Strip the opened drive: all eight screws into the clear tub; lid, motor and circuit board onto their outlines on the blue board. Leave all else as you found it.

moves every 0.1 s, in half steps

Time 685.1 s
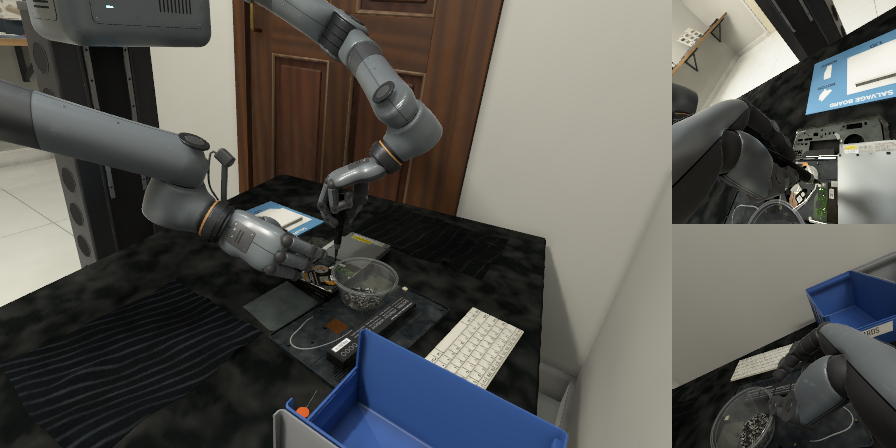C526 R500581386572550548556500417008t516529623i525564625m506544575r487540567e384511354 L512585425493600496599507488007t516466623i524443624m506441624r486457556e509505496

L501500499496610501500
L500500497497610500500
L500500497499610499500e488486441
L499500496497600497500e498474459
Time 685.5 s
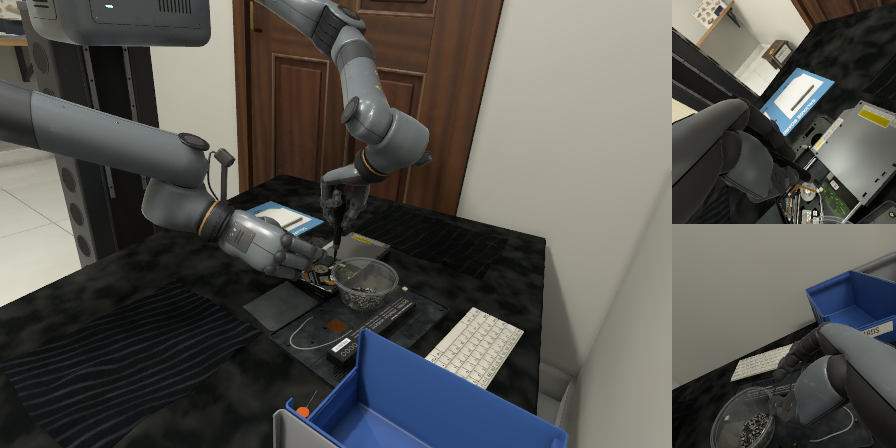C526 R500581386572550548556500417008t516529623i525564625m506544575r487540567e384511354 L513585425491600501558506419007t516466623i524443624m506441624r486457556e507503480

R501500501 L497502500499572496500e504472476
R500500500 L497502500500542497500
R500500503 L499502501500518500500
R499500499 L499504499
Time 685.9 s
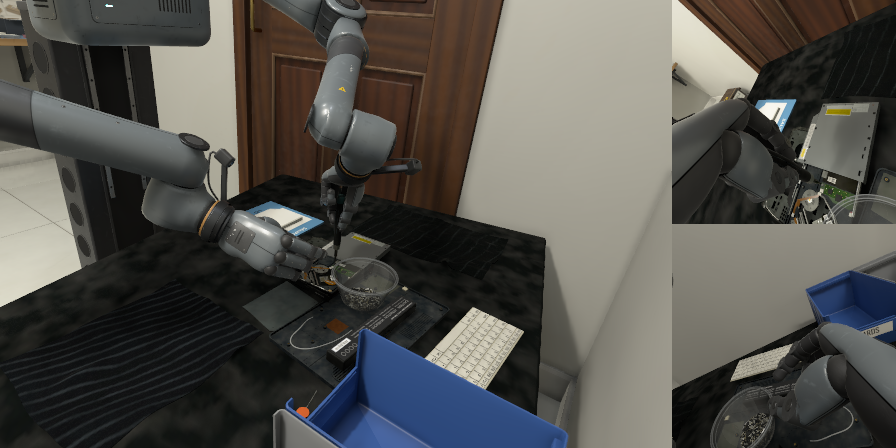C526 R500581386572550548556500417008t516529623i525564625m506544575r487540567e384511354 L513585425493600503525504403007t516466623i524443624m506441624r486457556e507499477

hold
hold
hold
L500496500
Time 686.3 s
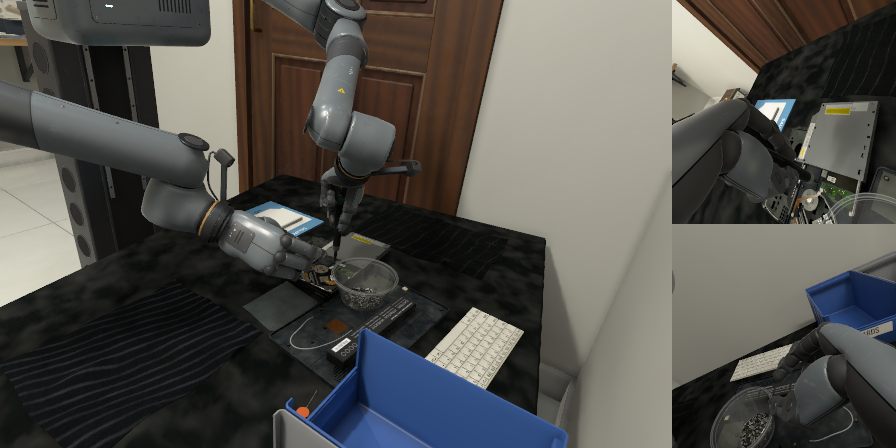C526 R500581386572550548556500417008t516529623i525564625m506544575r487540567e384511354 L512586425493600503525504403007t516466623i524443624m506441624r486457556e507499476

L500494500
L500498500
L500504500
hold
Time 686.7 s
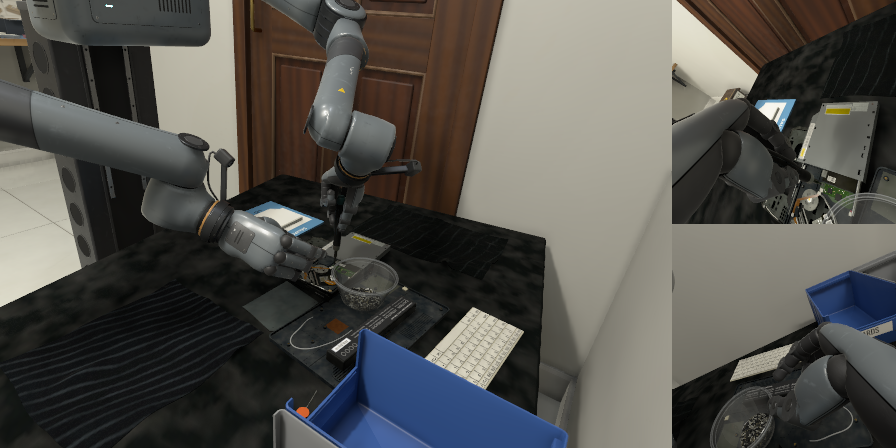C526 R500581386572550548556500417008t516529623i525564625m506544575r487540567e384511354 L513586425493600503525504403007t516466623i524443624m506441624r486457556e507499476

hold
hold
L500496500
L500494500
L500498500
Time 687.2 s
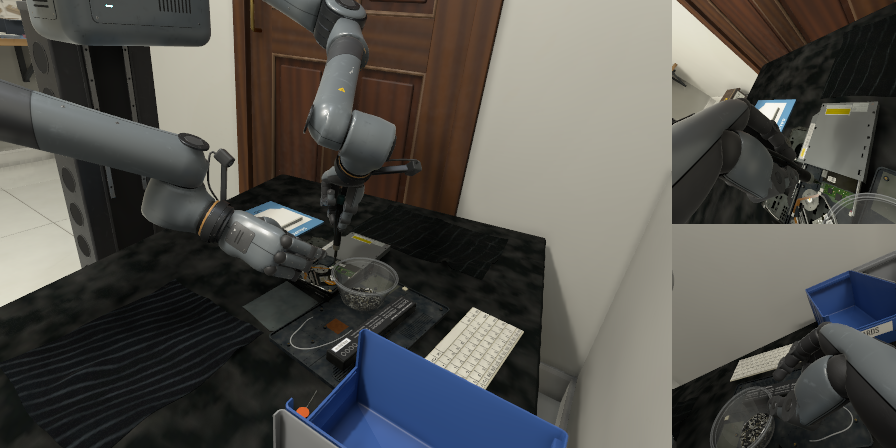C526 R500581386572550548556500417008t516529623i525564625m506544575r487540567e384511354 L513585425493600503525504403007t516466623i524443624m506441624r486457556e507499476

L500504500
hold
hold
hold
